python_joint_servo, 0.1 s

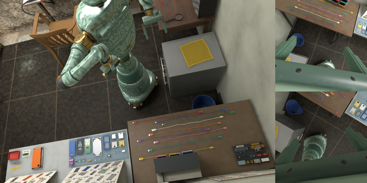R joints 109 68 -74 128 -127 130 -163, 360 -295 549, 29 -2 -96, -6 -100 0, 110. L joints 149 31 -121 123 -91 49 -141, 410 46 580, 50 -38 -78, -61 -79 -1, 110. Torso joints 504. Base. Camera 934 -545 1577, -36 20 -91, 79 59 -18
right.servo_j([1.903, 1.191, -1.296, 2.226, -2.222, 2.270, -2.853])
right.gripper.move(0.110)
left.servo_j([2.598, 0.547, -2.112, 2.151, -1.587, 0.857, -2.468])
left.gripper.move(0.110)
torso.move(0.504)
base.move(0.000, 0.000, 0.000)

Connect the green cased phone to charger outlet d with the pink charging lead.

right.servo_j([1.903, 1.192, -1.296, 2.226, -2.222, 2.270, -2.854])
left.servo_j([2.599, 0.546, -2.111, 2.152, -1.588, 0.857, -2.467])
base.move(0.029, -0.008, -0.036)
